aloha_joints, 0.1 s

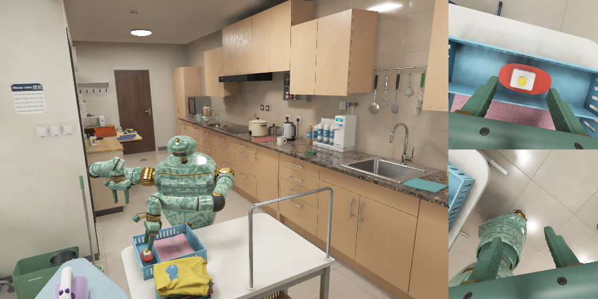R joints 150 78 -104 136 -109 131 21, 340 -312 209, -1 0 -100, -13 -99 0, 60. L joints 100 3 -80 79 110 -101 -131, 557 -84 90, 14 -22 -96, -84 -55 0, 70. Torso joints 198. Base. Camera 1735 454 824, -97 -13 -22, -12 99 -3
[1.747, 0.058, -1.400, 1.382, 1.919, -1.760, -2.284, 0.64, 2.620, 1.358, -1.817, 2.382, -1.895, 2.283, 0.364, 0.54, 0.198, 0.000, 0.000, 0.000]

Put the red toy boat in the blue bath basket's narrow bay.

[1.798, 0.091, -1.391, 1.437, 1.987, -1.802, -2.231, 0.67, 2.620, 1.357, -1.817, 2.382, -1.895, 2.283, 0.365, 0.54, 0.198, 0.000, 0.000, 0.000]
